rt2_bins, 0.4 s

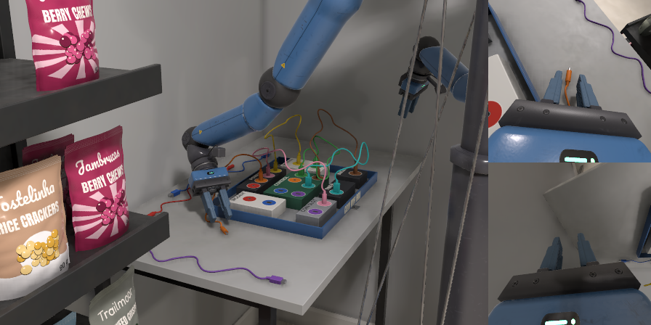R 550 -263 980, 39 -4 -92, -43 87 -22, 32. L 307 444 839, -74 -3 -67, -4 100 0, 30. Base. Camera -1048 900 1468, 88 -34 -33, -36 -93 -1

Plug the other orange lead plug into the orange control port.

0 128 128 128 128 128 128 169 120 127 115 128 128 128 173 128 128 128
